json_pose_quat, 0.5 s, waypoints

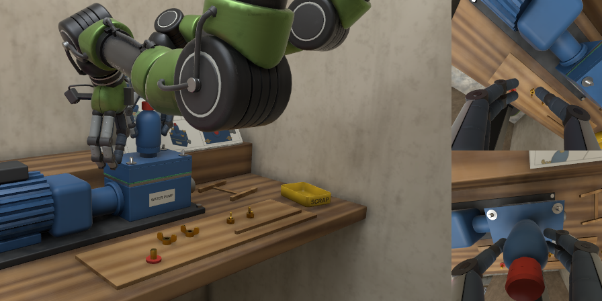R 669 1 203, 0 0 -100, 0 -100 0, 56, tips 0 -39 145, 12 35 147, -12 34 147. L 548 162 180, 0 0 -100, 58 -81 0, 26, tips 0 22 145, 12 -21 147, -12 -21 147. Base. Camera -199 574 375, 71 -67 -21, -68 -73 3
{"right": {"position": [0.669, 0.001, 0.203], "rotation": [0.001, -1.000, 0.000, 0.000], "gripper": 0.056, "thumb": [0.000, -0.039, 0.145], "index": [0.012, 0.035, 0.147], "middle": [-0.012, 0.034, 0.147]}, "left": {"position": [0.548, 0.162, 0.180], "rotation": [0.001, 0.952, 0.305, -0.003], "gripper": 0.026, "thumb": [0.000, 0.022, 0.145], "index": [0.012, -0.021, 0.147], "middle": [-0.012, -0.021, 0.147]}, "base": [0.000, 0.000, 0.000]}

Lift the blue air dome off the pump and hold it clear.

{"right": {"position": [0.670, 0.001, 0.204], "gripper": 0.037, "thumb": [0.000, -0.030, 0.144], "index": [0.012, 0.024, 0.145], "middle": [-0.012, 0.023, 0.145]}}
